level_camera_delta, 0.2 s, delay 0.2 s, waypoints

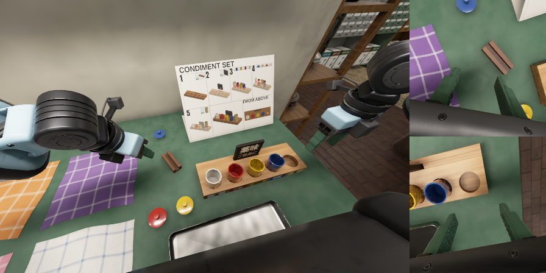R 333 303 243, 1 100 1, 96 -1 28, 66. L -191 334 237, 8 92 38, 97 1 -25, 55. Base. Head -12 48. Camera 463, 0 74 67, 100 0 0

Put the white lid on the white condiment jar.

R500501499500500500500 L410500520501473501496 B500500500
